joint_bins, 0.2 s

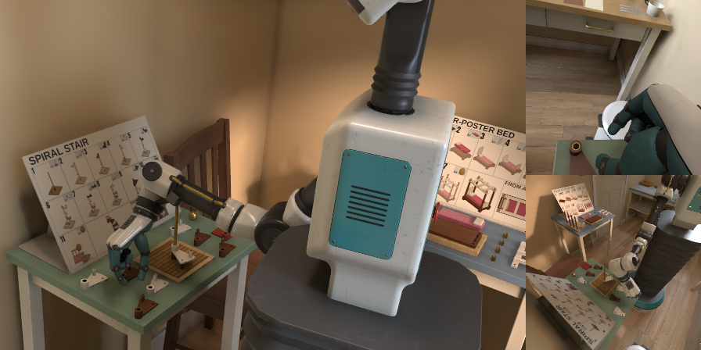R joints 25 4 79 45 -94 -40, 484 -123 79, -29 22 -93, 59 81 0, 14, tips 15 26 124, 15 67 125, 7 44 74, -10 40 66, -21 39 60. Torso joints 422. Base. Camera -84 852 872, 26 -87 -42, -94 -33 10

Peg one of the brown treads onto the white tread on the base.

128 127 127 127 129 126 38 128 128 128 128 128 128 128 128 128 128 128 128 128 128 128 128 128 128 128
